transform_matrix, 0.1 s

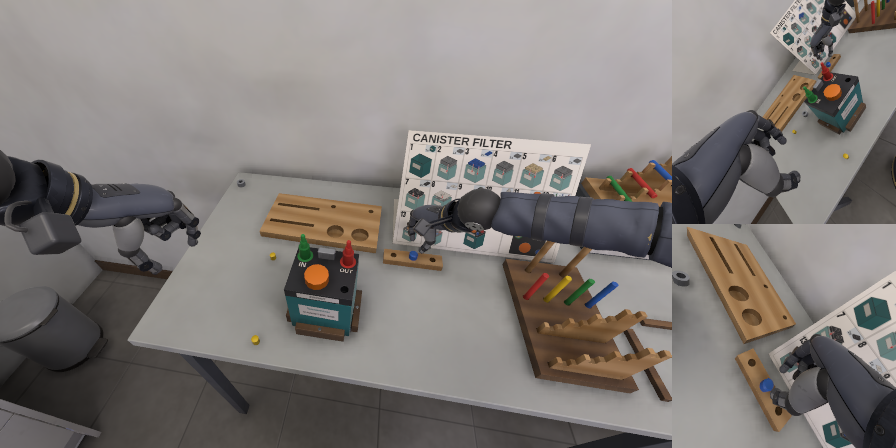R 575 -255 80, 0 1 -100, 96 26 0, 14, tips 15 27 124, 15 68 126, 6 43 74, -10 40 66, -22 39 60. L 420 200 293, 0 0 -100, -76 65 0, 28, tips 15 -17 124, 15 -77 125, 7 -44 74, -10 -40 66, -21 -39 59. Base. Head -6 46. Camera 130 -9 624, 69 -7 -72, -10 -99 0
right matrix: -0.265 0.964 -0.004 0.575 0.964 0.265 0.006 -0.255 0.006 -0.002 -1.000 0.080; gripper: 0.014; thumb: 0.015 0.027 0.124; index: 0.015 0.068 0.126; middle: 0.006 0.043 0.074; ring: -0.010 0.040 0.066; little: -0.022 0.039 0.060
left matrix: -0.649 -0.761 -0.001 0.420 -0.761 0.649 0.000 0.200 0.000 0.001 -1.000 0.293; gripper: 0.028; thumb: 0.015 -0.017 0.124; index: 0.015 -0.077 0.125; middle: 0.007 -0.044 0.074; ring: -0.010 -0.040 0.066; little: -0.021 -0.039 0.059
base: 0.000 0.000 0.000
head: -0.100 0.798

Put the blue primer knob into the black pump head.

right matrix: -0.261 0.965 0.004 0.575 0.965 0.261 0.004 -0.255 0.003 0.005 -1.000 0.066; index: 0.015 0.067 0.126; little: -0.021 0.039 0.060
left matrix: -0.648 -0.761 -0.002 0.420 -0.761 0.648 0.000 0.200 0.001 0.001 -1.000 0.292; middle: 0.007 -0.044 0.073
head: -0.103 0.798
